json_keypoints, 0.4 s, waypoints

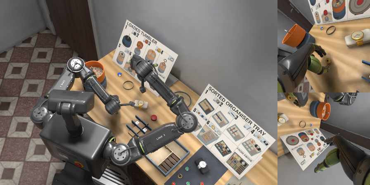R 497 -114 358, 82 -17 -55, -1 95 -31, 96, tips 15 -12 123, 21 106 124, 4 106 125, -13 107 122, -28 104 102. L 364 6 44, 3 1 -100, -82 -57 -4, 40, tips 15 -19 125, 24 -75 125, 6 -75 125, -10 -40 66, -22 -39 59. Base. Camera -410 -533 1522, 51 26 -82, 44 -90 -1
{"right": {"points": [399.0, -93.6, 424.6, 497.4, -169.4, 376.5, 496.3, -59.2, 340.2], "thumb": [15.0, -12.1, 123.1], "index": [21.1, 105.7, 124.2], "middle": [4.0, 106.4, 125.3], "ring": [-12.5, 106.7, 121.6], "little": [-28.1, 104.4, 102.2]}, "left": {"points": [359.3, 4.7, 163.9, 338.6, -10.7, 42.8, 388.4, 23.5, 45.1], "thumb": [15.1, -19.3, 124.5], "index": [23.5, -74.5, 125.4], "middle": [6.3, -74.9, 125.1], "ring": [-10.0, -40.1, 66.1], "little": [-21.6, -39.3, 59.3]}, "base": [0.0, 0.0, 0.000]}

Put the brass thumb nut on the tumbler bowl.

{"right": {"points": [399.0, -93.5, 424.5, 497.5, -169.4, 376.5, 496.3, -59.3, 340.1], "thumb": [14.9, -12.0, 123.1], "index": [21.1, 105.6, 124.3], "ring": [-12.6, 106.7, 121.6]}, "left": {"points": [360.6, 6.1, 159.7, 339.9, -9.3, 38.7, 389.7, 25.0, 40.9], "thumb": [15.1, -18.7, 124.5], "index": [23.5, -74.3, 125.5], "middle": [6.1, -74.9, 125.1], "ring": [-9.8, -40.1, 66.6], "little": [-21.3, -39.2, 58.7]}, "base": [0.0, 0.1, 0.001]}
